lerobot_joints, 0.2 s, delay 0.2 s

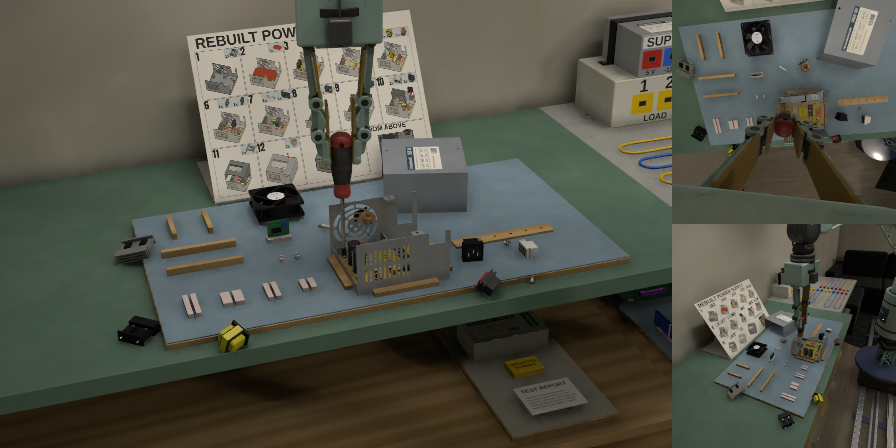R joints -37 53 53 1 74 75, 836 613 209, -1 2 -100, -63 -78 -1, 30. Torso joints 67. Base. Camera -223 1558 816, 67 -59 -46, -67 -74 -3
{"j1.pos": -36.9, "j2.pos": 53.0, "j3.pos": 52.6, "j4.pos": 1.0, "j5.pos": 74.1, "j6.pos": 75.5, "grip.pos": 17, "t1.pos": 66.5, "forward.pos": 0.0, "left.pos": 0.0, "turn_left.pos": 0.0}

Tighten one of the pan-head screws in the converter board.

{"j1.pos": -37.2, "j2.pos": 52.6, "j3.pos": 53.8, "j4.pos": 0.2, "j5.pos": 72.8, "j6.pos": 113.8, "grip.pos": 12, "t1.pos": 66.4, "forward.pos": 0.1, "left.pos": 0.1, "turn_left.pos": 0.0}
